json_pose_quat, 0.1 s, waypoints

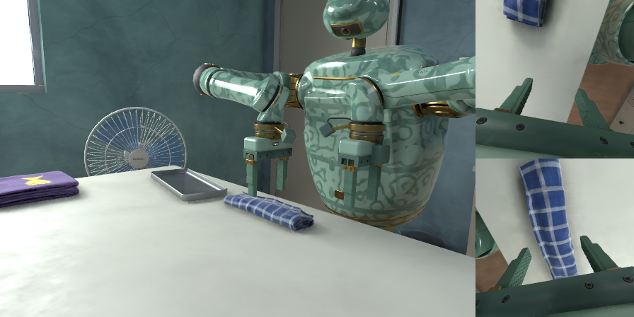R 449 -3 66, 0 -1 -100, 100 1 0, 80. L 376 200 77, 0 -1 -100, -100 -2 0, 70. Base. Camera 1022 625 288, -60 -78 -18, -79 61 1
{"right": {"position": [0.449, -0.003, 0.066], "rotation": [0.002, 0.703, 0.711, -0.003], "gripper": 0.080}, "left": {"position": [0.376, 0.200, 0.077], "rotation": [0.005, 0.713, -0.701, 0.004], "gripper": 0.070}, "base": [0.000, 0.000, 0.000]}

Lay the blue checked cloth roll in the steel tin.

{"right": {"position": [0.448, -0.004, 0.065], "rotation": [0.002, 0.704, 0.710, 0.000]}, "left": {"position": [0.376, 0.199, 0.077], "rotation": [0.002, 0.713, -0.701, 0.001]}}
